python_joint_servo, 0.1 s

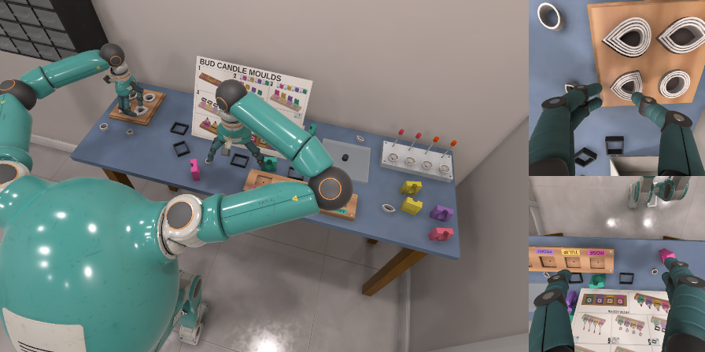R joints 130 103 -68 133 124 -100 -27, 333 -280 211, 0 0 -100, 0 100 0, 126, tips 0 -75 146, 12 74 147, -12 74 147. L joints 108 59 -68 82 -89 93 39, 599 194 60, 1 0 -100, 99 -16 1, 41, tips 0 29 146, 12 -28 147, -12 -29 147. Torso joints 367. Base. Camera -185 -442 929, 55 8 -83, 19 -98 3
right.servo_j([2.262, 1.806, -1.181, 2.327, 2.158, -1.753, -0.469])
right.gripper.move(0.126)
right.move_thumb(0.000, -0.075, 0.146)
right.move_index(0.012, 0.074, 0.147)
right.move_middle(-0.012, 0.074, 0.147)
left.servo_j([1.879, 1.023, -1.184, 1.428, -1.562, 1.626, 0.672])
left.gripper.move(0.041)
left.move_thumb(0.000, 0.029, 0.146)
left.move_index(0.012, -0.028, 0.147)
left.move_middle(-0.012, -0.029, 0.147)
torso.move(0.367)
base.move(0.000, 0.000, 0.000)

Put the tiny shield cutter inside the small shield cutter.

right.servo_j([2.265, 1.806, -1.179, 2.326, 2.160, -1.756, -0.468])
left.servo_j([1.853, 1.117, -1.173, 1.644, -1.539, 1.616, 0.877])
left.move_thumb(0.000, 0.030, 0.146)
left.move_middle(-0.012, -0.028, 0.147)
